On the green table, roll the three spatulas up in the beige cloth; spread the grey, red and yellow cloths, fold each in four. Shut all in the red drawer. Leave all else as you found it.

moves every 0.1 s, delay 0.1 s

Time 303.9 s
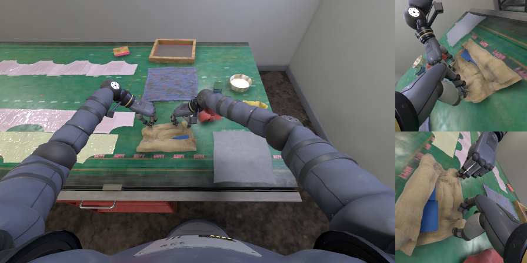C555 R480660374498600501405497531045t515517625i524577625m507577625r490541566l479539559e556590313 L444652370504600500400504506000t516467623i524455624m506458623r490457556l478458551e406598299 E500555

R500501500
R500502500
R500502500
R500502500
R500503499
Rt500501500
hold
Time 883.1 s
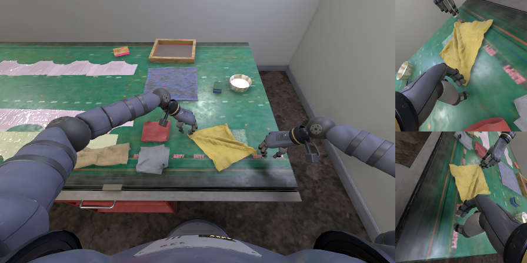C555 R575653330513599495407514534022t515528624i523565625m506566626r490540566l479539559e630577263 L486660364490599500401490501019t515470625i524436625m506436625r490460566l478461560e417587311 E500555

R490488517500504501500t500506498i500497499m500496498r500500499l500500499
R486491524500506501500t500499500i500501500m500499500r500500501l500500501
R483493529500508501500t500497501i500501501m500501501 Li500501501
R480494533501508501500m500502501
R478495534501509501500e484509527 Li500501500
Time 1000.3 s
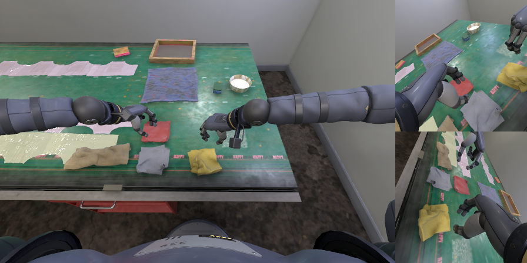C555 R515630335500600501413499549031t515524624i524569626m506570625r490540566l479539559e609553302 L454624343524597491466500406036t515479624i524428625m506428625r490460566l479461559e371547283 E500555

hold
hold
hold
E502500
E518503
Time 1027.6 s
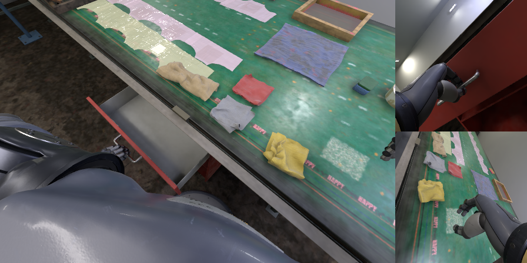C562 R610588277500600500470500595031t515524624i524569626m506570625r490540566l479539559e623558178 L420675316547566558451574455000t515461623i517446625m504446625r487443622l471448610e383587298 E522562

L496497494
L496498494
L496498494
L496497494499499500500
L496497493498499500500
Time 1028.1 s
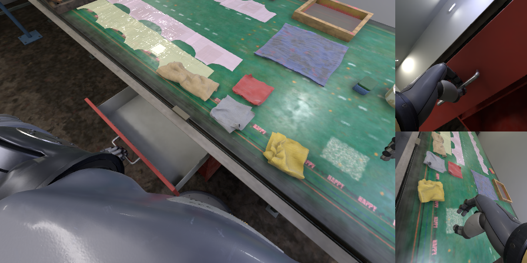C562 R610588277500600500470500595031t515524624i524569626m506570625r490540566l479539559e623558178 L418675314547567557450574454000t515461623i517446625m504446625r487443622l471448610e383587297 E522562

L495498493
L495498493e496497494
L496497494499500500500
L496497494
L496498494
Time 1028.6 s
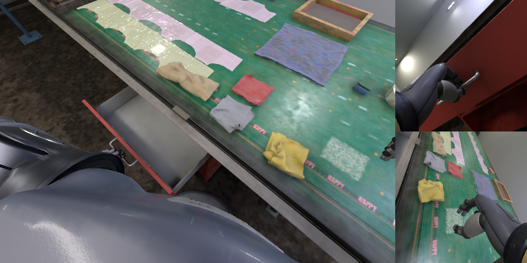C562 R610588277500600500470500595031t515524624i524569626m506570625r490540566l479539559e624558178 L416675312546569556450572453000t515461623i517446625m504446625r487443622l471448610e382585295 E522562

L496498493499500500500
L496497493498500500500
L495497493
L496498493
L496498493499499500500
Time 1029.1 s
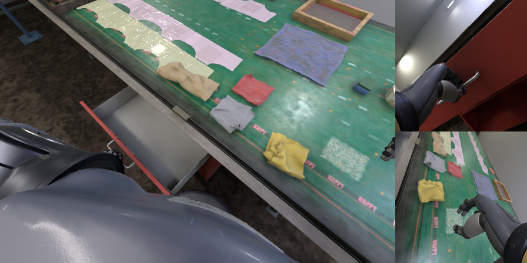C562 R610588277500600500470500595031t515524624i524569626m506570625r490540566l479539559e624558178 L414675310546570555449571452000t515461623i517446625m504446625r487443622l471448610e381585295 E522562

L496497493498499500500
L496497493
L496498494
L496498494499500500500
L496497493
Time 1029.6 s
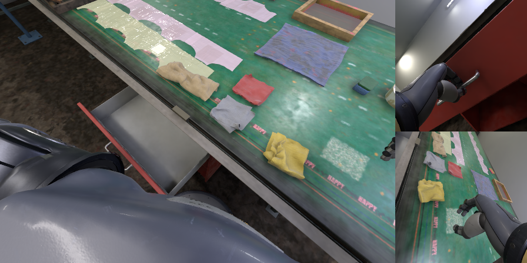C562 R610588277500600500470500595031t515524624i524569626m506570625r490540566l479539559e623558178 L411675307544571555448570451000t515461623i517446625m504446625r487443622l471448610e381585294 E522562

L496497493498499500500
L496498493
L496498493
L496497493498500499500
L496497493
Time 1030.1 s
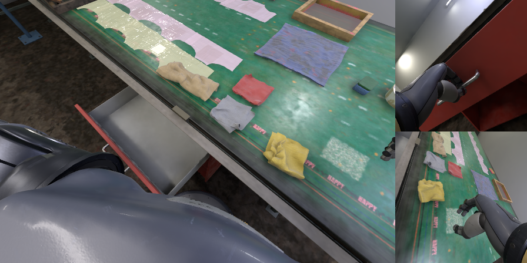C562 R610588277500600500470500595031t515524624i524569626m506570625r490540566l479539559e623558178 L409675305544572554448569450000t515461624i517446625m504446625r487443622l471448610e380585293 E522562

L496498493
L496498493499500500500
L496498493498500500500
L496497493
L496497493
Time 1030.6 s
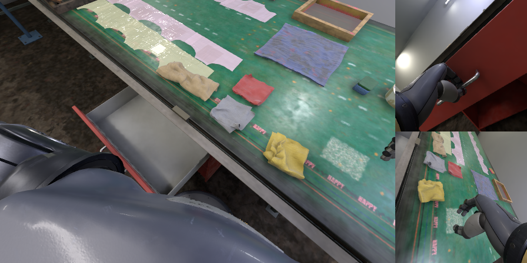C562 R610588277500600500470500595031t515524624i524569626m506570625r490540566l479539559e623558178 L407675303543573552448568449000t515461624i517446625m504446625r487443622l471448610e380585292 E522562

L496498493498499500500
L497498493
L496498493
L496498493
L496497493498500500500
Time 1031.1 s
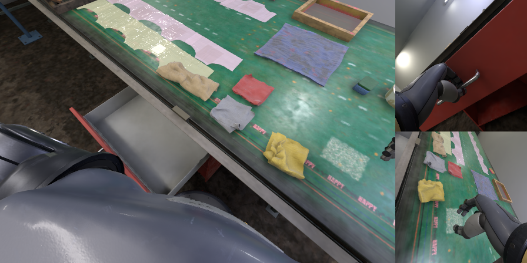C562 R610588277500600500470500595031t515524624i524569626m506570625r490540566l479539559e623558178 L405675300542574552447567448000t515461624i517446625m504447625r487443622l471448610e379584292 E522562

L497497494
L497498494
L496498493498500499500t505469484i503516493m500508495
L496498493
L496498493
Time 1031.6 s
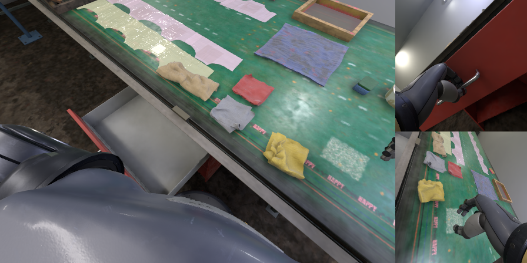C562 R610588277500600500470500595031t515524624i524569626m506570625r490540566l479539559e623558178 L403675298542576550446565447000t515461624i519446625m504446625r487443622l471447610e379584291 E522562

L497498493498499500500
L497497492
L496497492498500499500
L496497493498500499500
L497497493
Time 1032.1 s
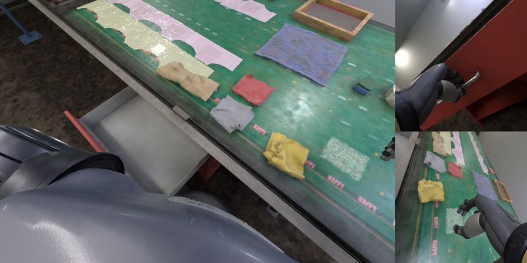C562 R610588277500600500470500595031t515524624i524569626m506570625r490540566l479539559e624558178 L401675296541577549446564445000t515461624i520446625m503446625r487443622l472447610e379584290 E522562

L497497493
L497497492498500499500
L496497492
L496497492498500500500
L497497493
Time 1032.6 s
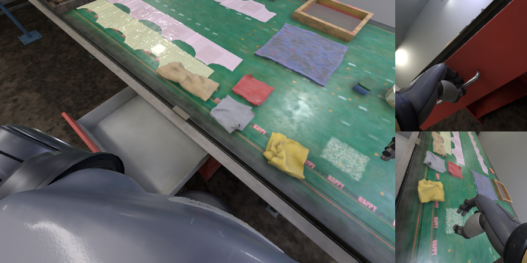C562 R610588277500600500470500595031t515524624i524569626m506570625r490540566l479539559e624558178 L399675294540577549446563445000t515461624i520446625m503446625r487443622l472447610e379584289 E522562

L497497493498500499500
L497497492498500499500
L495497491
L500499499500500500500
L501498499499500500500
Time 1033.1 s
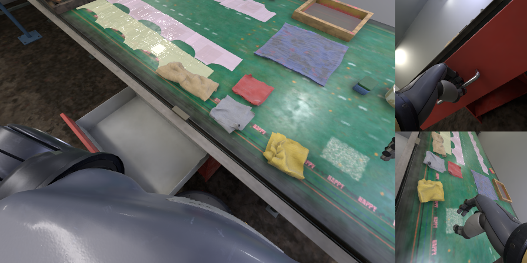C562 R610588277500600500470500595031t515524624i524569626m506570625r490540566l479539559e623558178 L397675292540578548445563445000t515461623i520446625m503446625r487443622l472447610e378585288 E522562

L501498498
hold
hold
hold
L500500499500500500500
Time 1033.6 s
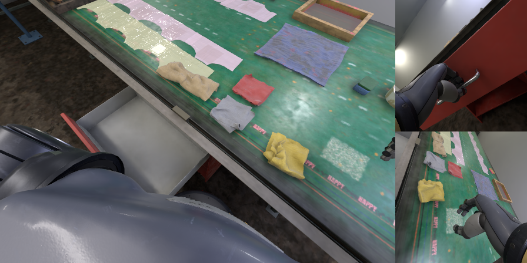C562 R610588277500600500470500595031t515524624i524569626m506570625r490540566l479539559e623558178 L398675293539578548445562445000t515461623i520446625m503446625r487443622l472447610e378584289 E522562

hold
hold
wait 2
L500500500500500500500
hold
hold
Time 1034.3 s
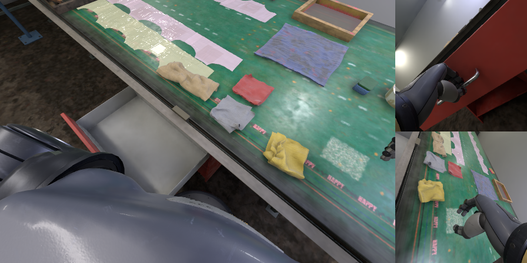C562 R610588277500600500470500595031t515524624i524569626m506570625r490540566l479539559e623558178 L398676293539578549444562446000t516460623i520446625m503447625r487443622l472447610e378584289 E522562

hold
Lt502481492i500510496m501505498r500503499l501502499
Lt500497499i500502500m500501500r500501500l500501500
Lt500501500i500499500m500499500r500499500l500499500
Lt500502500i499498500m500497500r500497500l500497500
Lt500503499i500497499m500496499r500496500
Lt500506500i500494500m500492500r500494500l500492500
Lt500514501i500486500m500487500r500491500l501482500
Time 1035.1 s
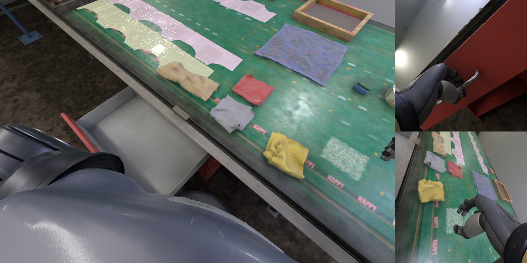C562 R610588277500600500470500595031t515524624i524569626m506570625r490540566l479539559e623558178 L398676293539578549444562445006t516464623i520443625m503443625r487440622l472445610e378584289 E522562

Lt500511501m500488500r500491500l500486500
Li501492500m501493500r500493500l501492499
Ll500496499
Lt500501500
Ll500498500
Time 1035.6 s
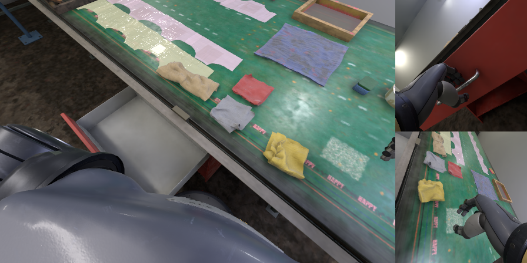C562 R610588277500600500470500595031t515524624i524569626m506570625r490540566l479539559e623558178 L398676293539578549444562445031t515476624i521430625m504430625r487429622l472428609e378584289 E522562

hold
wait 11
L496491493496499498500
L492482487495499497500
L490475485495499499500e489476498
L491470487495500501500
